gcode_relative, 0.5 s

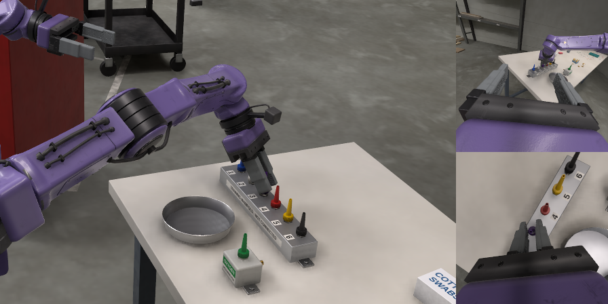R 660 -7 63, 33 -42 -85, -77 -64 1, 19. L 427 358 241, 74 -67 -10, -67 -74 0, 94. Camera -22 -1131 819, 41 78 -47, 90 -42 8

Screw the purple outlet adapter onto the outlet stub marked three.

T1 G91 G1 X1.7 Y0.5 Z-0.2 A0.3 B0.1 C21.6 S33.7
T2 G91 G1 X-0.2 Y0.2 Z0.0
